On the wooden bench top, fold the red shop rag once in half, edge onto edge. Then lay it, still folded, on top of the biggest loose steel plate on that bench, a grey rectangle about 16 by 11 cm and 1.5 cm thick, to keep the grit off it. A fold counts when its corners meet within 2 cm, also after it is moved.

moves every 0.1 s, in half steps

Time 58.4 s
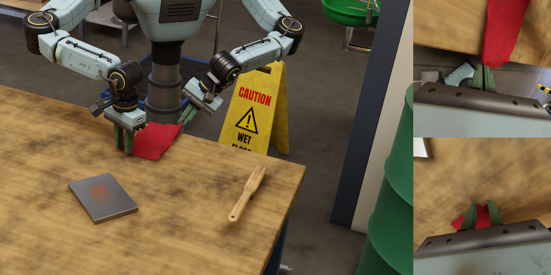C531 R464721590500600500424500565026e403659632 L501722628449586493417453531003e578669688

R498516500
R498512500
hold
hold
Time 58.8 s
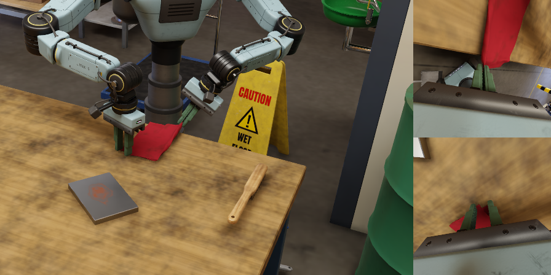C531 R464722590501600500425501566026e403660632 L501722629449586493417453531003e578669688

R496510500500500502494
R494510503500500502490
R494510505
R493510507502500502494
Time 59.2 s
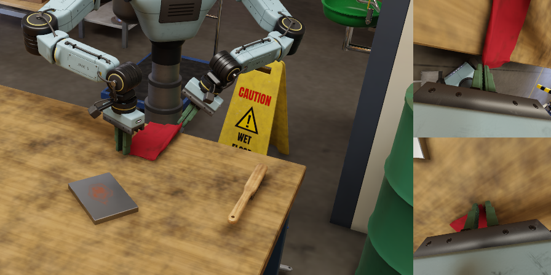C531 R463722590501600499425501566011e402659632 L501722629449586493417453531003e578669688

R493510507
R492510505
hold
hold
hold
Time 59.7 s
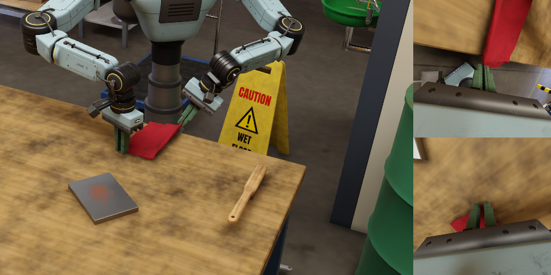C531 R463722590501600500425501566011e401659633 L501722629449586493417453531003e578669688

R496510502500500502503
R496508502
R498500500
R502490498500500502497
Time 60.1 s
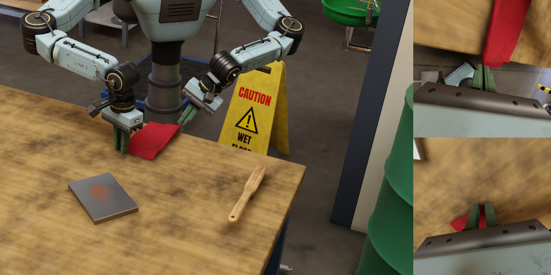C531 R462722591500600500425500566013e401659633 L501722628449586493417453531003e578669688

R502478498
R502468500
R500470500e496480498
R500478500
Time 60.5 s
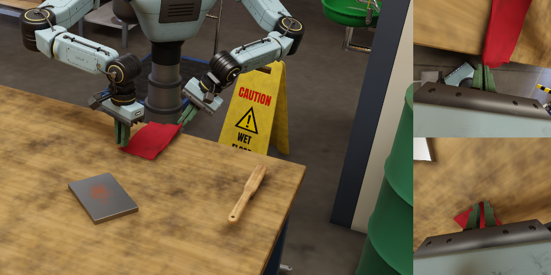C531 R463716590500600499425500566011e401657632 L501722628449586493417453531003e578669688

R500488500
hold
hold
R500502500502490500503
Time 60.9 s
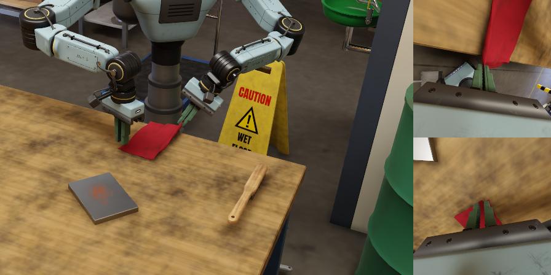C531 R463715590500600500424500565011e401656632 L501722628449586493417453531003e578669688

R498504500502478500506
R498506500500458500500
R498506498500440500504
R498506498500426500500
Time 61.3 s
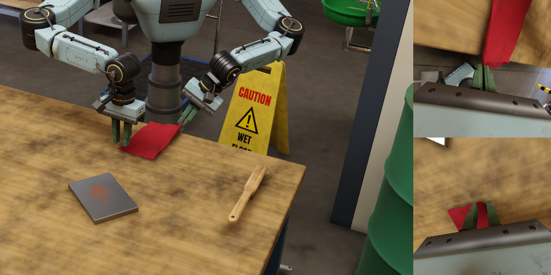C531 R462716590500600500406500535021e401656632 L501722628449586493417453531003e578669688

R498508498500420500505
R498508498502418500500
R498508496502420500500
R500506498500432500500e502492498
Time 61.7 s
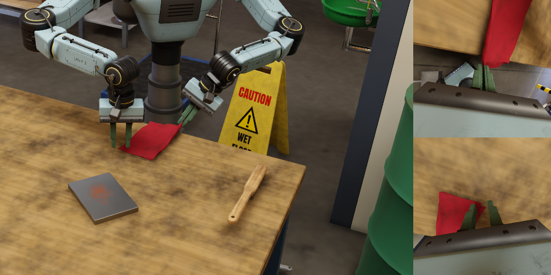C531 R462718590500600500403500477026e401657632 L501722628449586493417453531003e578669688

R500506498500448500500
R500510498500470500500
R500518500500488500503
R500520500
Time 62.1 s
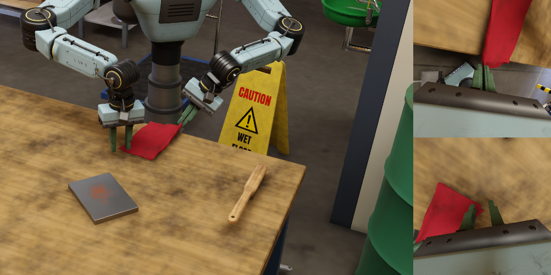C531 R462720590500600500409500459029e401657632 L501722628449586493417453531003e578669688

R500518500
R500510500
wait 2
R502504502500500500493
R504506504500500500486
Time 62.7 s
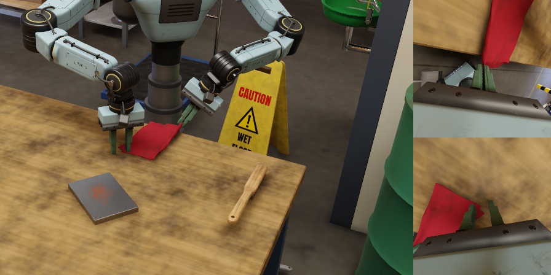C531 R462722590500600500409500459028e401657632 L501722628449586493417453531003e578669688

R506506503
R506506503500500502494
R506506503
R506506503500500500495
